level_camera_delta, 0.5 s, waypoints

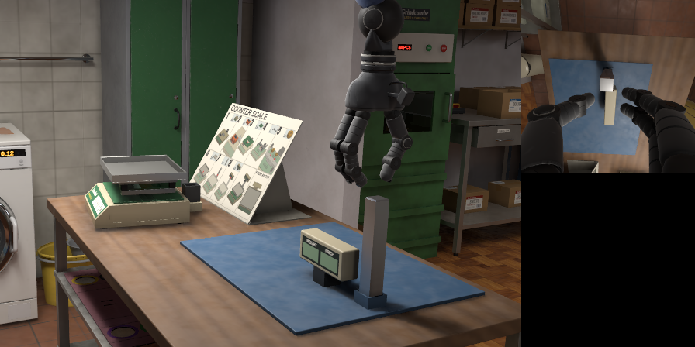R 204 241 1159, 1 100 1, -89 1 -46, 44, tips 0 -34 177, 15 32 178, -15 33 178. Base. Camera 493, 1 21 98, 100 -3 0

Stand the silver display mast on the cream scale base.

R513509486500500499501t500500500i500500500m500500500 B500500500
